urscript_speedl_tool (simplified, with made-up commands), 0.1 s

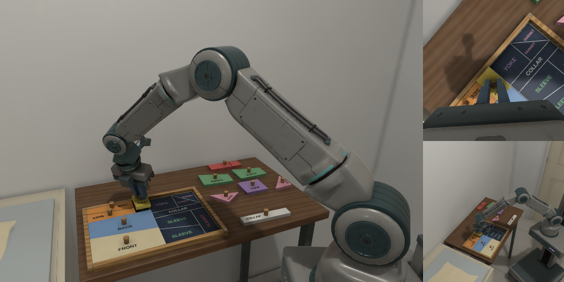R -209 498 821, 11 94 31, 94 0 -35, 14. Base. Camera 554, 1 36 93, 100 -2 0

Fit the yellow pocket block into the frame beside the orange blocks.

speedl(in_tool([0.000, 0.000, 0.000, 0.00, 0.00, 0.00]), a=5)
rq_move(255)
set_base([0.000, 0.000, 0.00])
